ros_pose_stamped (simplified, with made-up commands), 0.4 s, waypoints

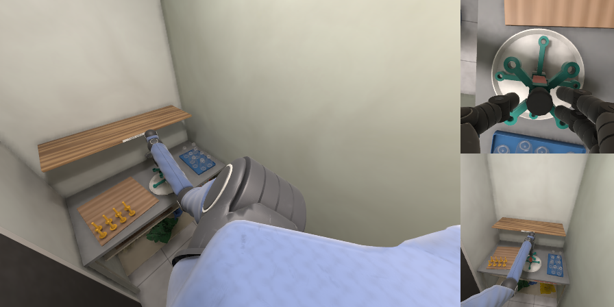R 762 -804 975, 1 0 -100, 91 -42 1, 52, tips 0 -37 177, 15 37 178, -15 37 178. Base. Head -77 38. Camera 77 -94 1759, 18 -76 -62, -97 -23 0
pose: {position: {x: 0.7619, y: -0.8041, z: 0.9751}, orientation: {x: 0.843, y: 0.538, z: 0.001, w: 0.003}}
gripper: {position: 0.0517}
thumb: {thumb_x: 0.0000, thumb_y: -0.0374, thumb_z: 0.1765}
index: {index_x: 0.0152, index_y: 0.0366, index_z: 0.1779}
middle: {middle_x: -0.0152, middle_y: 0.0369, middle_z: 0.1782}
base: {forward: 0.0000, left: 0.0000, turn_left: 0.000}
head: {pan: -1.343, tilt: 0.663}

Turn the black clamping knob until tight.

pose: {position: {x: 0.7598, y: -0.8078, z: 0.9737}, orientation: {x: 0.843, y: 0.538, z: 0.001, w: 0.003}}
gripper: {position: 0.0386}
thumb: {thumb_x: 0.0000, thumb_y: -0.0301, thumb_z: 0.1765}
index: {index_x: 0.0152, index_y: 0.0294, index_z: 0.1779}
middle: {middle_x: -0.0152, middle_y: 0.0297, middle_z: 0.1781}
head: {pan: -1.342, tilt: 0.663}
